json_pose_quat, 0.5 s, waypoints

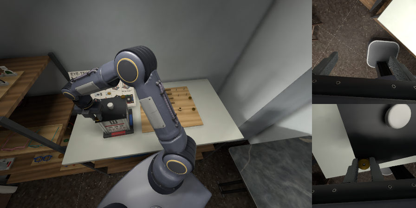R 494 -37 1043, 0 0 -100, -67 -75 0, 23. L 423 332 1174, 0 0 -100, 0 -100 0, 110. Base. Head -42 52. Camera 29 -49 1601, 45 -41 -79, -67 -74 0
{"right": {"position": [0.494, -0.037, 1.043], "rotation": [0.000, 0.934, -0.356, 0.001], "gripper": 0.023}, "left": {"position": [0.423, 0.332, 1.174], "rotation": [0.001, 1.000, 0.000, -0.001], "gripper": 0.110}, "base": [0.000, 0.000, 0.000], "head": [-0.736, 0.907]}

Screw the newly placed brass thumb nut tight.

{"right": {"position": [0.493, -0.036, 1.043], "rotation": [0.001, 0.957, -0.289, 0.001], "gripper": 0.035}, "left": {"rotation": [0.000, 1.000, 0.000, 0.000]}, "base": [0.000, 0.000, 0.001], "head": [-0.729, 0.905]}
